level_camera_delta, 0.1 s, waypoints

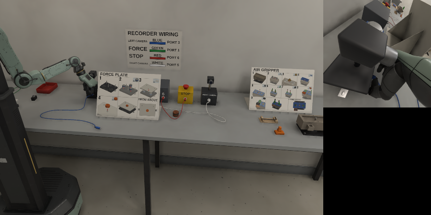R -513 841 1637, -16 98 11, 94 19 -30, 16, tips 25 30 129, 23 78 131, 8 53 88, -13 49 78. Base. Camera 1720, 0 51 86, 100 0 0

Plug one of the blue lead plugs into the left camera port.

R499490475500500500497t498504500i500500500m500500501r500500501 B500500500
